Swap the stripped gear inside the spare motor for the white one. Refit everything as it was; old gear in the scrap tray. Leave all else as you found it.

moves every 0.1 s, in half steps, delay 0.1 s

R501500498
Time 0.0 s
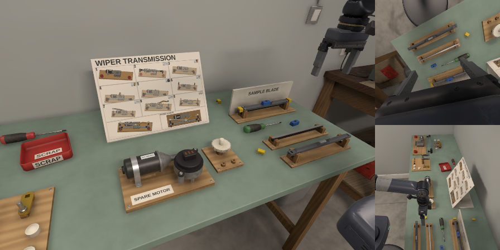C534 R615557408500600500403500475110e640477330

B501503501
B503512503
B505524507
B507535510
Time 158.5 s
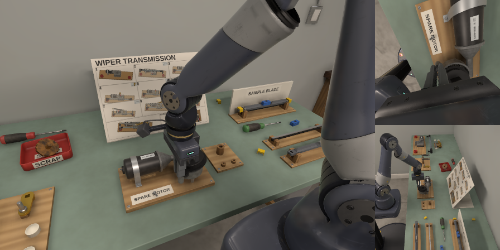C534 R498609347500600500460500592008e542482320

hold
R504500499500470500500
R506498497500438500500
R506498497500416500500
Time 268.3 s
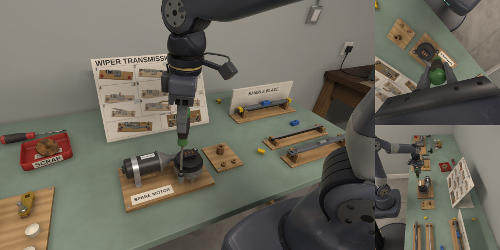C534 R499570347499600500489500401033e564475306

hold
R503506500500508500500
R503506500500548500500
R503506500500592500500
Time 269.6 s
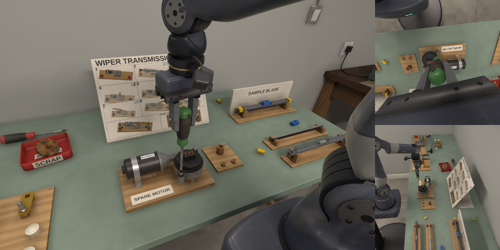C534 R499570347499600501417500444033e565475306

R511450517496496496500
R522418534493488493500
R537422562486474488500
R548428587481462483500
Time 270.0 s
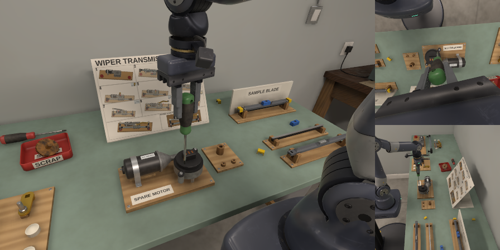C534 R501561351502600498419500441033e566475306

R553434599479456478500
R554438597479454475500
R555454592482454473500
R557470589485454473500
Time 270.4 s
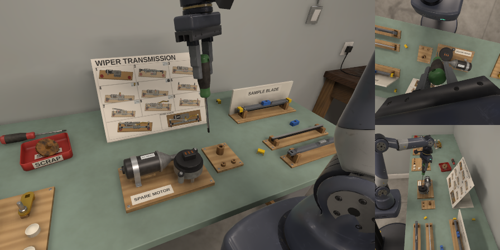C534 R512546371519597486441500419033e558477317

R563490586488456473500
R569504581491458473500
R570514577494458473500
R572518572496460473500
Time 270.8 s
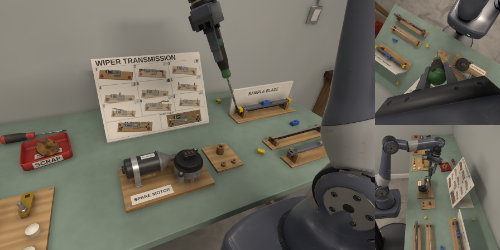C534 R525543389542589486470499405033e551481329

R575522567498460472500
R576526563498460472500
R579542560501462475500
R579558554503466477500
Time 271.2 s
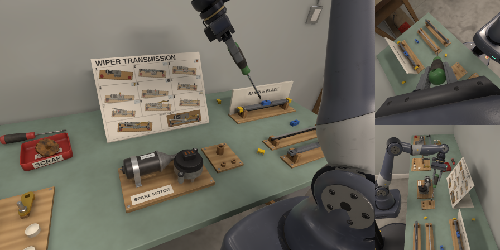C534 R541547404562579499499500400033e550484335

R578578550503470480500
R575594547503474483500
R571602545505476485500
R570606544503478486500
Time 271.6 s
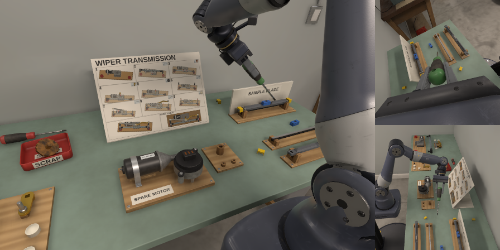C534 R558564416571568515521500402033e552485340

R570608541503480489500
R568606540504482490500
R559594532504484490500
R545578524503486492500
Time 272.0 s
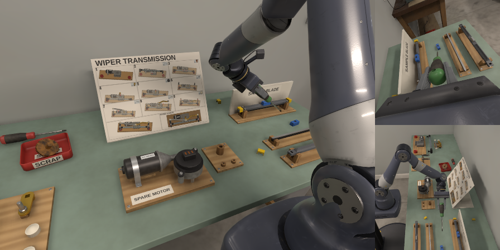C534 R573587426575561527534500406033e552492352

R527564510
R510550502
R501528499
hold
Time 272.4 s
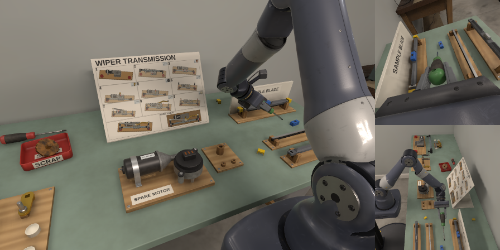C534 R580601429575557533540500408033e552499361

hold
hold
hold
R500510497500498500508
R497522497
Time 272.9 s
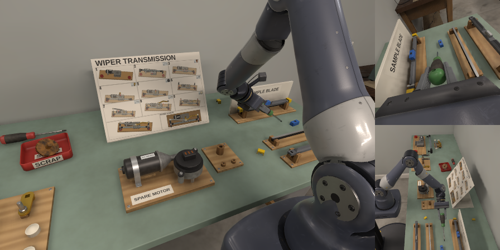C534 R579602429575558533540500408033e552500362

R490532496501500499500
R483538491
R482544490
R483544491
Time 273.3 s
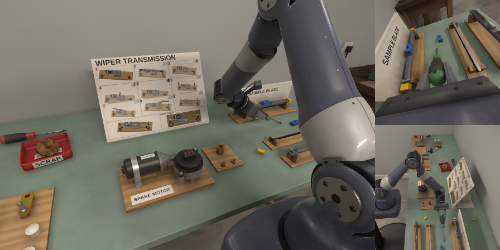C534 R577610428575557534541500409033e549504365

R486546491
R487544493
R492538494
R494530497500500503500
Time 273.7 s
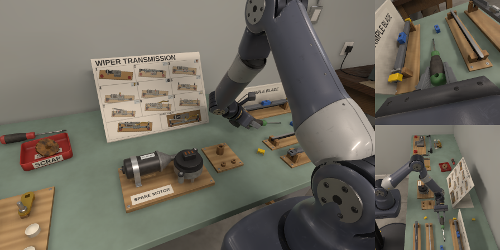C534 R573620427575557533541500409032e545511369

R497522497
R500514497
hold
R501500499
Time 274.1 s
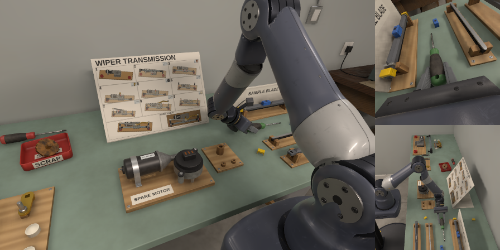C534 R573625426575557533541500409032e543515372

hold
R501498499500500500508
R501498499500500500522
hold
hold
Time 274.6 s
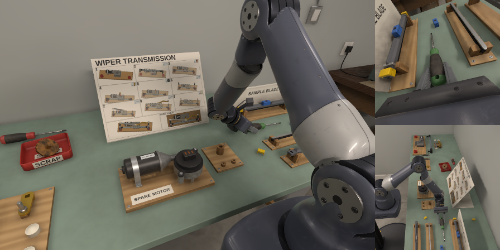C534 R573625426575558533541500409037e543515372

hold
hold
hold
R501496499
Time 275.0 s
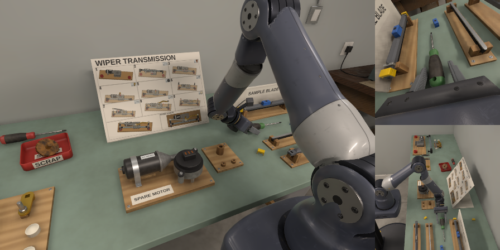C534 R573625426575557533541500409054e543515372

R501484499
R500468497499500501500
R494450494496500510500
R487432493493500518500
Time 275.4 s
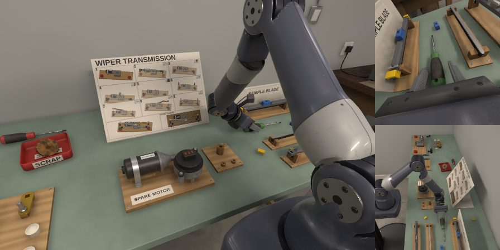C534 R572620426574559533541500409054e544512370

R482414490490500527500
R479406490487500529500
R480408488487500529500
R482420490490500527500
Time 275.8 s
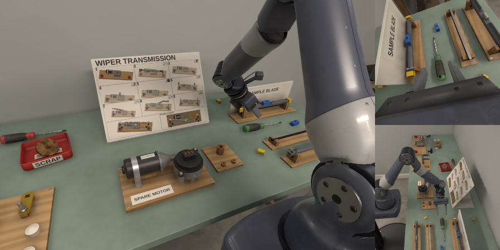C534 R568601424561575527541500409054e551496357

R486438494491500520500
R492458494493500513500
R497480497496500507500
hold
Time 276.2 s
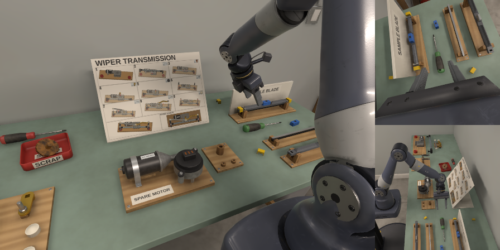C534 R565589423550584522541500409054e557488347

hold
hold
hold
hold
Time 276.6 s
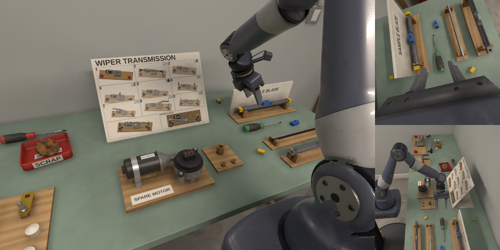C534 R565589423550584522541500409054e557488346

hold
hold
hold
hold
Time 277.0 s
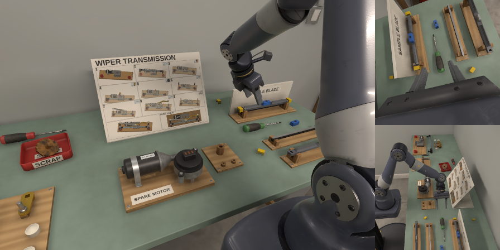C534 R565589423550584522541500409054e557488346

done
